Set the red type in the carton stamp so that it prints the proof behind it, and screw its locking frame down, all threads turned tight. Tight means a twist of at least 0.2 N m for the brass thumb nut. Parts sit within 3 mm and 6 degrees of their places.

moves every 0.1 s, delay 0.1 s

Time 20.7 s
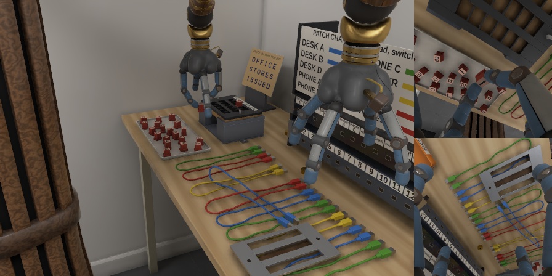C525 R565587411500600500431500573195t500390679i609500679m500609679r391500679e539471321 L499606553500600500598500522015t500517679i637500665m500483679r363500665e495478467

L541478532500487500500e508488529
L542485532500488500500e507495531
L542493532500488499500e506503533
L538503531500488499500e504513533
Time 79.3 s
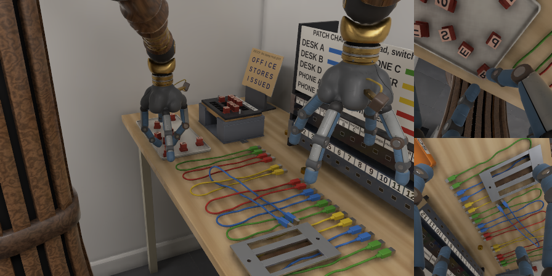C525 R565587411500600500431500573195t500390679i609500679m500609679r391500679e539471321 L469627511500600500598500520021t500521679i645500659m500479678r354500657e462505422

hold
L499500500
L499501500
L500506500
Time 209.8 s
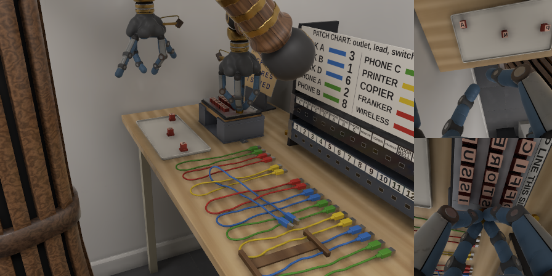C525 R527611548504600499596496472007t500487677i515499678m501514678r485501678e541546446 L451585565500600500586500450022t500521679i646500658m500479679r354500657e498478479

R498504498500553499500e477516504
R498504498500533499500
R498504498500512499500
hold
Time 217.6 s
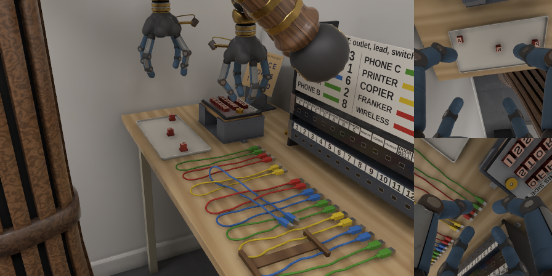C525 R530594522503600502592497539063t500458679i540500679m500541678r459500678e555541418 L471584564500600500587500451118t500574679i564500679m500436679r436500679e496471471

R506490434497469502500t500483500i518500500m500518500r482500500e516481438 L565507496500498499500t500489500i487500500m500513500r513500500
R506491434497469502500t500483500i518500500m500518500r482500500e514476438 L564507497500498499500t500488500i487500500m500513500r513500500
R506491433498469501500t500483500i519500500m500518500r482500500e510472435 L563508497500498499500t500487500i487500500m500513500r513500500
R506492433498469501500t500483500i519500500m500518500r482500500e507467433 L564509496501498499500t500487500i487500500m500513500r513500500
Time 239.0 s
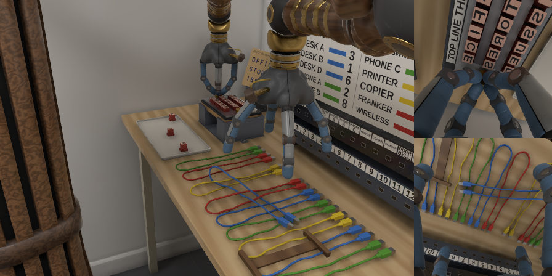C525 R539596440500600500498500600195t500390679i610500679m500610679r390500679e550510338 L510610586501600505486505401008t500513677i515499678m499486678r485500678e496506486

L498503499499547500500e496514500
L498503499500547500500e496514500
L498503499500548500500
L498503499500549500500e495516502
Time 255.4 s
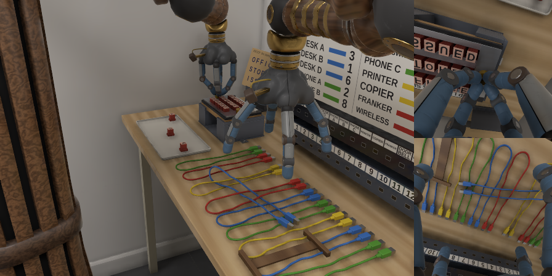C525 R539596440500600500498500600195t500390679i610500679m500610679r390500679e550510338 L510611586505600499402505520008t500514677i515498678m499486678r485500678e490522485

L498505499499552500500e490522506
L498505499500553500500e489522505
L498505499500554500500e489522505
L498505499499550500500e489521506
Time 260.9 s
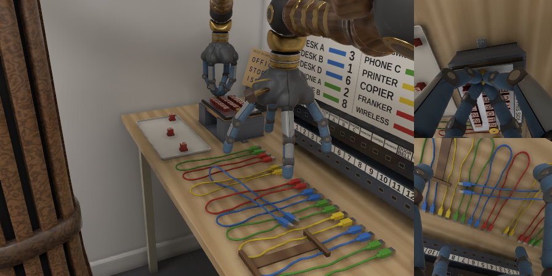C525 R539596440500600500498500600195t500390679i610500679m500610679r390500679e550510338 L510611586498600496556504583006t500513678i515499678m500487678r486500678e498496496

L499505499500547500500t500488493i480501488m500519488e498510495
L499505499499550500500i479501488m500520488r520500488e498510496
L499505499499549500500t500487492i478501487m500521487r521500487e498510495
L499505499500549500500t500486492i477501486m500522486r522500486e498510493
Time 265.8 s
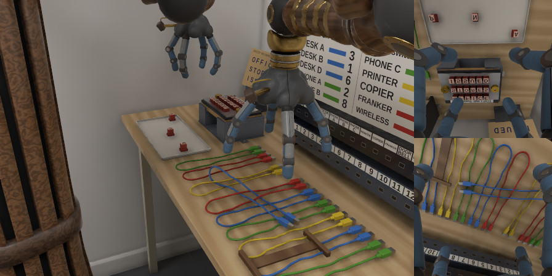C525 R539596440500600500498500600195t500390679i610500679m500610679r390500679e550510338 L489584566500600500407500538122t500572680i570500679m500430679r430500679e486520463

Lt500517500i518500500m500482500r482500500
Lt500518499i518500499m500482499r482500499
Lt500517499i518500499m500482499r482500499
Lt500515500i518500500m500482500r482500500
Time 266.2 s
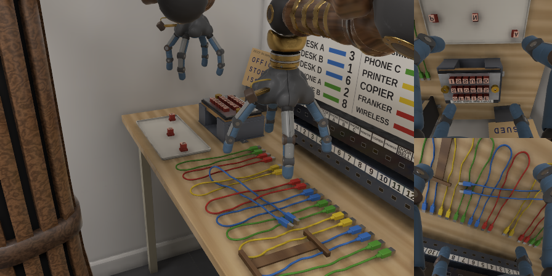C525 R539596440500600500498500600195t500390679i610500679m500610679r390500679e550510338 L489584566500600500407500538168t500595679i593500679m500407679r407500679e486520463

Lt500511500i513500500m500487500r487500500
Lt500507500i507500500m500493500r493500500
hold
hold
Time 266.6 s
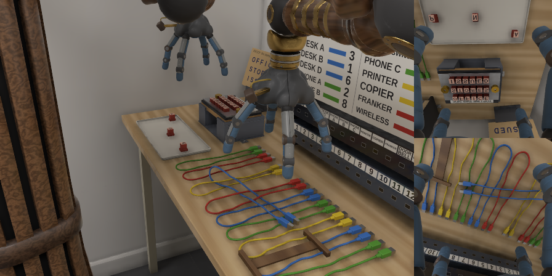C525 R539596440500600500498500600195t500390679i610500679m500610679r390500679e550510338 L489584566500600500407500538195t500610679i610500679m500390679r390500679e486520463

hold
hold
hold
hold
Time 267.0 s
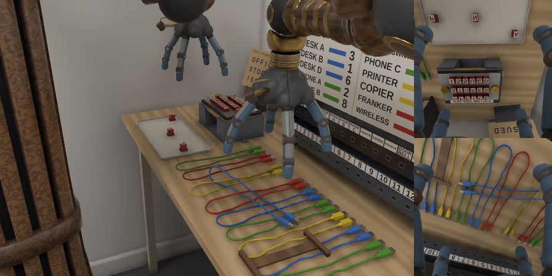C525 R539596440500600500498500600195t500390679i610500679m500610679r390500679e550510338 L489584566500600500407500538195t500610679i610500679m500390679r390500679e486520463

hold
hold
hold
hold
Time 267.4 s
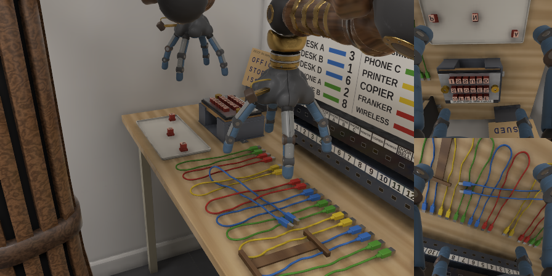C525 R539596440500600500498500600195t500390679i610500679m500610679r390500679e550510338 L489584566500600500407500538195t500610679i610500679m500390679r390500679e486520463

done
